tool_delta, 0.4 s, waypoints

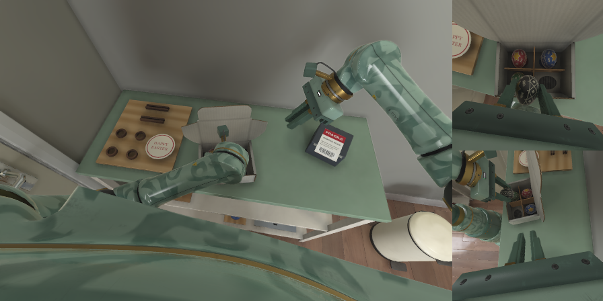R 181 435 343, -52 85 -3, -7 -1 100, 12. L -11 562 270, -7 91 41, 99 13 -11, 42. Base. Head 15 60. Camera 665, 0 87 50, 100 0 0

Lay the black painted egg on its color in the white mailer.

R500500500 L515555509496499475498
